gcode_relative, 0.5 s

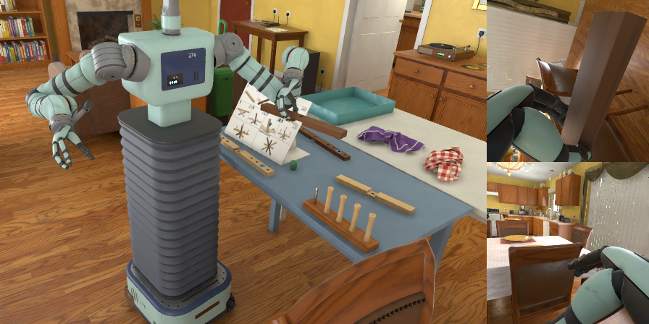R 275 -473 1111, 71 23 -66, 52 -81 28, 81, tips 13 -10 103, 18 89 104, 3 90 105. L 452 160 1151, 53 2 -85, -4 100 0, 30, tips 13 -16 104, 19 -58 105, 6 -58 105. Base. Camera 1215 -797 1606, -63 62 -47, 68 73 5

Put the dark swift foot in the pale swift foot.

T1 G91 G1 X-0.1 Y-0.2 Z0.1
T2 G91 G1 X-0.2 Y-0.3 Z0.3 A0.0 B0.0 C0.0 S15.1
M100 (base) 75.5 -8.0 0.6
